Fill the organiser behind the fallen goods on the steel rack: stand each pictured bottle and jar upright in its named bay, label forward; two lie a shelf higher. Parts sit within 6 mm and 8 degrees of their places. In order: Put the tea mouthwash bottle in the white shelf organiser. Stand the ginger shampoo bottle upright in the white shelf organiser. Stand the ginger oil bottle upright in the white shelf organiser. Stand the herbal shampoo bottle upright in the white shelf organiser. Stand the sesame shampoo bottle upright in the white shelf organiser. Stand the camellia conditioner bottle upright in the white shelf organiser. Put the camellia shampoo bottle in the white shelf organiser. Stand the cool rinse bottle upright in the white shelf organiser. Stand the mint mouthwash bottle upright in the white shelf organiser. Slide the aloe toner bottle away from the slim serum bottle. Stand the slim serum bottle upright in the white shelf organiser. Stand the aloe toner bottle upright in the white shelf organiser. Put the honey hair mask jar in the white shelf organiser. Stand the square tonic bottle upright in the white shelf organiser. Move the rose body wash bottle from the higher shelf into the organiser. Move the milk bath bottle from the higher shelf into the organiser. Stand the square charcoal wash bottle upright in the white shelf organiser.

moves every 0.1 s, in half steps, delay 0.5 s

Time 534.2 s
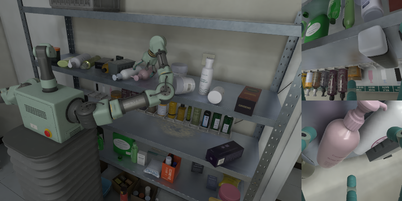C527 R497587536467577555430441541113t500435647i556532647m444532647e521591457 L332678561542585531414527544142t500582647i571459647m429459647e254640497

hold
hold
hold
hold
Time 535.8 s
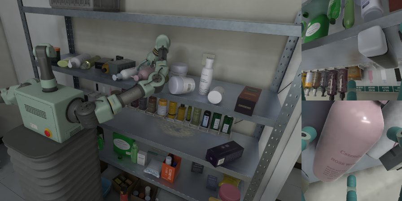C527 R500594551461583539428446544113t500435647i556532647m444532647e513587472 L332678561542585531414527544142t500582647i571459647m429459647e254640497

hold
Rt500510500i494496500m506497500
Rt500514500i491495500m510495500
Ri491495500m510495500
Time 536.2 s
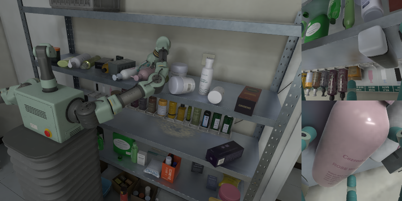C527 R500596552460583539429445543113t500435647i556532647m444532647e513589473 L332678561542585531414527544142t500582647i571459647m429459647e254640497

Rt500497500i497498500m504498500
R500498496t500507500i486491499m513492499
R500498496t500522498i470481495m528483495
Rt500533494i459475487m540476487
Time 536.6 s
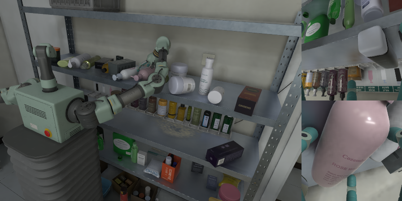C527 R500596552460583539429445544101t500443647i551530647m448530647e513589474 L332678561542585531414527544142t500582647i571459647m429459647e254640497

Rt500534494i468477489m533478489
Rt500538491i477478489m526476488
Rt500531494i494482496m509480495
Rt500523497i504486500m499482499
